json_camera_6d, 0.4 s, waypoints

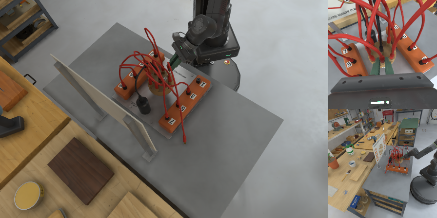R 31 -191 987, -56 60 58, -43 -80 42, 13. Base. Camera 981, -10 -42 -90
{"arm": {"position": [0.031, -0.191, 0.987], "rotation": [-0.710, 0.015, -0.704, -0.430, -0.801, 0.417], "gripper": 0.013}, "base": [0.000, 0.000, 0.000]}

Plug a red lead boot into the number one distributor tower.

{"arm": {"position": [0.029, -0.187, 0.992], "rotation": [-0.704, 0.005, -0.710, -0.430, -0.799, 0.421], "gripper": 0.000}, "base": [0.000, 0.000, 0.000]}
